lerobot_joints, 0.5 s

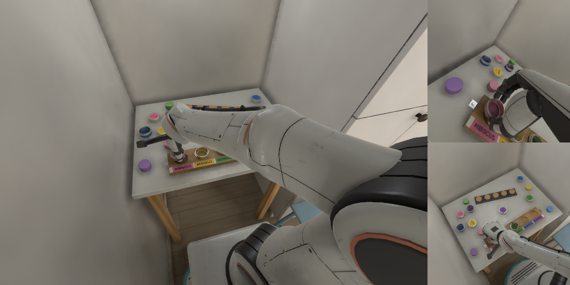R joints -23 -14 135 -33 30 31, 490 160 64, 0 1 -100, 100 7 0, 48, tips 21 33 176, 34 102 178, 9 102 178, -14 61 80, -31 59 72. Torso joints 417. Camera 16 137 622, 65 -17 -74, -25 -97 0
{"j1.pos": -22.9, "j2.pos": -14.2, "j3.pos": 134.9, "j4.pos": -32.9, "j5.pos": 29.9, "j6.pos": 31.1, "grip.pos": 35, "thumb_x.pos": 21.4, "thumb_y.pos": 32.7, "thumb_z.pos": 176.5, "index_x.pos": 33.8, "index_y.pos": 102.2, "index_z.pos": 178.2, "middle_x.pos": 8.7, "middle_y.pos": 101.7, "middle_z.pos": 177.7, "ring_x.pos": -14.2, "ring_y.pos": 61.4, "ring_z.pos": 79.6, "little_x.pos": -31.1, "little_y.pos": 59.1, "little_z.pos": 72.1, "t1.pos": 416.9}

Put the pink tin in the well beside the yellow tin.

{"j1.pos": -22.9, "j2.pos": -15.0, "j3.pos": 136.0, "j4.pos": -36.0, "j5.pos": 31.0, "j6.pos": 34.0, "grip.pos": 24, "thumb_x.pos": 22.3, "thumb_y.pos": 42.4, "thumb_z.pos": 174.6, "index_x.pos": 32.9, "index_y.pos": 96.2, "index_z.pos": 177.2, "middle_x.pos": 8.7, "middle_y.pos": 98.0, "middle_z.pos": 176.5, "ring_x.pos": -14.6, "ring_y.pos": 61.2, "ring_z.pos": 79.6, "little_x.pos": -30.1, "little_y.pos": 58.6, "little_z.pos": 72.5, "t1.pos": 416.9}
